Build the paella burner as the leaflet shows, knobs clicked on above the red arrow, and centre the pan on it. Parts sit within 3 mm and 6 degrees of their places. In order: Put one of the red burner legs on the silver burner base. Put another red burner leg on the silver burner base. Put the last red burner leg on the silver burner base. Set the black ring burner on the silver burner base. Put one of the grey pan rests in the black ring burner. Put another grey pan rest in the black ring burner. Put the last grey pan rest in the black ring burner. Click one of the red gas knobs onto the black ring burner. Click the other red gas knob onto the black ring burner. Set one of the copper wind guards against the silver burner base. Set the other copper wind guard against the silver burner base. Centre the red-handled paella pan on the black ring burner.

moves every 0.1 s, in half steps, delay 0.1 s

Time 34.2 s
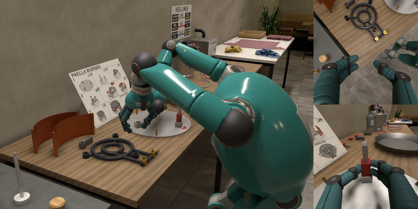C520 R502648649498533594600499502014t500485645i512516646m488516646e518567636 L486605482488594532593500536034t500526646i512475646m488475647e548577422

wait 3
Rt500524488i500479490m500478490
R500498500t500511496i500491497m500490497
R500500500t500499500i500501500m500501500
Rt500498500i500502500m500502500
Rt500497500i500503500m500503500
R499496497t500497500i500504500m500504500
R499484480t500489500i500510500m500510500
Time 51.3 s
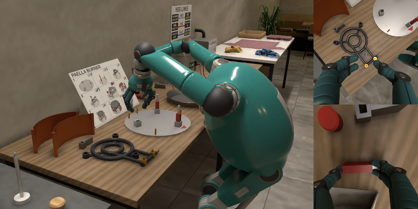C520 R474658718499600496595500470065t500439644i512521647m488521648e547579725 L484604528488594532593500536034t500526646i512475646m488475647e546577468

Rt500492500i500515499m500514499
Rt500489498i500511499m500511499
Rt500488497i500506500m500506500
hold
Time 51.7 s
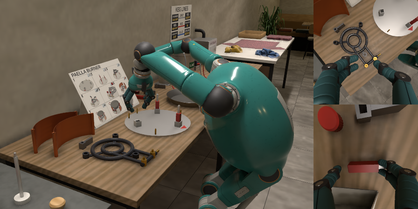C520 R474658718499600496595500470091t500431646i512538646m488538647e547579725 L484604528488594532593500536034t500526646i512475646m488475647e546577468

hold
hold
R503476503t500520502
R508450508t500527502
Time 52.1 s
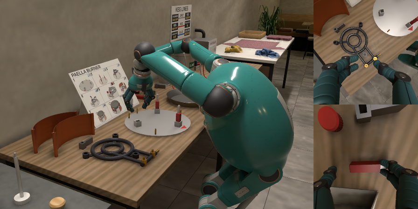C520 R474658718499600496595500470100t500423643i512540646m488540647e547579725 L484604528488594532593500536034t500526646i512475646m488475647e546577468

R511432511497504501500
R511428515497512501500t500516500
R505436519495526502500t500512500
R497452523492540503500t500510500e511484500
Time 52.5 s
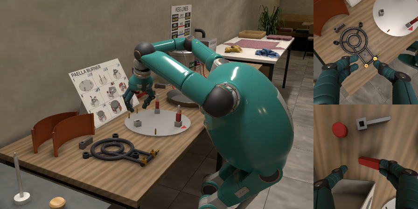C520 R476645721498600495594501466074t500449645i512540646m488540647e552575727 L484604528488594532593500536034t500526646i512475646m488475647e546577468

R493472532490548502500t500510500e509490499
R490484541491554505500t500512500e507500503
R493494553491556507500t500512500e512504507
R496498561492552508500t500511500
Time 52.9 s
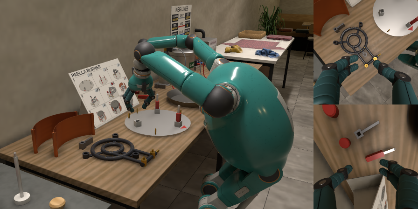C520 R475637728492599491576500435062t500462645i512540646m488540647e554573727 L484605528488594532593500536034t500526646i512475646m488475647e546577468

R498500558494546508500t500506499i500492500m500492499
R499500545497538507500t500502500i500497500m500497499
R499498528498522504500t500502500i500489500m500489500
Rt500507498i500495499m500495499
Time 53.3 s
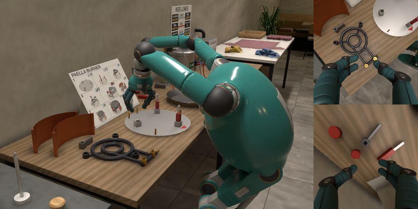C520 R474637740483598491549500413048t500471645i512536647m488536647e557575729 L484604528488594532593500536034t500526646i512475646m488475647e546577468

Rt500520493i500485497m500485497
Rt500500501i500495500m500495500
Ri500497501m500497501
Rt500489504i500501502 B499503500
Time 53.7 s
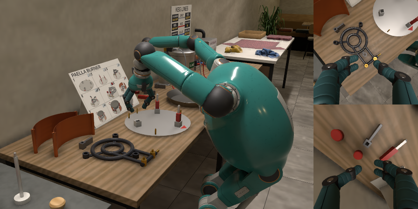C520 R474637741483598491546500411025t500484642i512525645m488525645e557575729 L484604528488594532593500536034t500526646i512475646m488475647e546577468

B498509500
B497515500
R500498496 B495520500
B494525500
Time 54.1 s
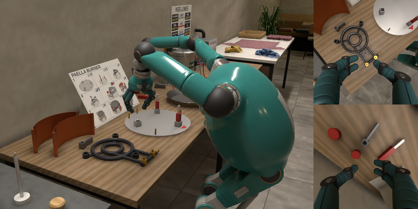C520 R474637737483598491546500411037t500473646i512527647m488526647e557575725 L484604525488594531593500536034t500526646i512475646m488475647e546577464

B493529500
B492532500
B492534500
B492534500
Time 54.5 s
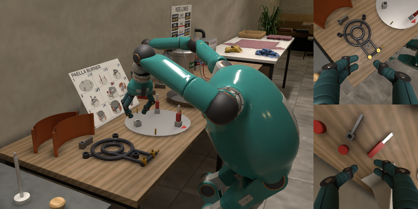C520 R474637724483598491546500411037t500473646i512526647m488526647e557575713 L484604512488594532593500536034t500526646i512475646m488475647e546577451

B492534500
B492533500
B493530500
B494526500
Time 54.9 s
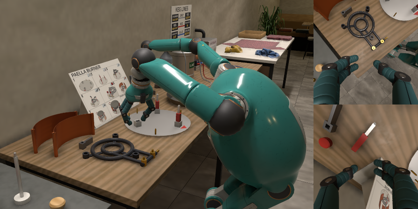C520 R475637709483598491546500411037t500473646i512526647m488526647e558575697 L484604496488594532593500536034t500526646i512475646m488475647e547577436

B495522500
B496517500
B497511500
B498506500
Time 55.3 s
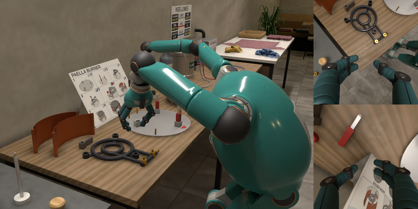C520 R475637698483598491546500411037t500473646i512526647m488526647e558575687 L484605485488594532593500536034t500526646i512475646m488475647e547577425

hold
hold
hold
hold
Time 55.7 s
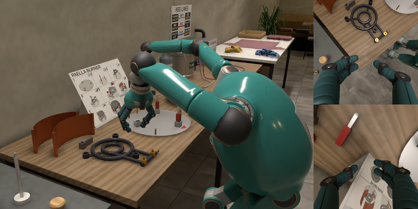C520 R475637697483598491546500411037t500473646i512526647m488526647e558575685 L485604484488594532593500536034t500526646i512475646m488475647e547577424

hold
R500504515498514504500
R500508530498532506500
R500510541497544507500
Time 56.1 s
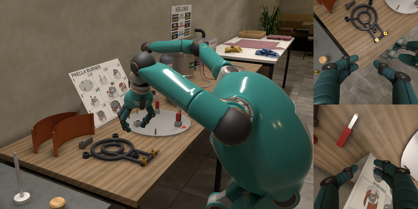C520 R475637699481598492539500408037t500473646i512526647m488526647e558575686 L485604484488594532593500536034t500526646i512475646m488475647e547577424

R500512548498550510500
R499514549497552512500
R499518549500554511500
R501520546501550509500e507500503
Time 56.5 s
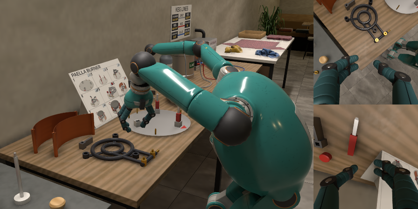C520 R474640710472596499501500400037t500473646i512526647m488526647e562577687 L485604484488594532593500536034t500526646i512475646m488475647e547577424

R499520539501544509500
R499524530501532507500
R501530520502518505500
R500520511501508503500
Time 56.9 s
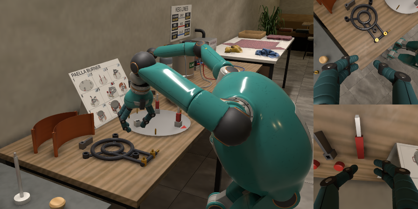C520 R474646718468594509473500404037t500473646i512526647m488526647e563578688 L485604484488594532593500536034t500526646i512475646m488475647e547577424

hold
hold
hold
hold
R515492500
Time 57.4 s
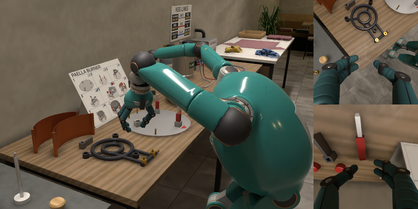C520 R474647718467594510470500404037t500473646i512526647m488526647e563579688 L485604484488594532593500536034t500526646i512475646m488475647e547577424

R531486498500498500500
R541486495
R541492495500498500500
R529508497
